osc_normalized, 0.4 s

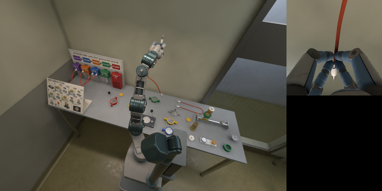R 106 -584 710, -14 -99 -10, 69 -17 71, 9, tips 0 -14 158, 15 0 157, 0 14 159, -15 0 157. Base. Camera 27 351 1183, 12 -66 -75, -97 -25 6

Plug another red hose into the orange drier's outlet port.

[0.000, 0.000, 0.000, 0.000, 0.000, 0.000, 1.00, 0.000, 0.000, 0.000, 0.000, 0.000, 0.000, 0.000, 0.000, 0.000, 0.000, 0.000, 0.000, 0.798, -0.002, -0.008]
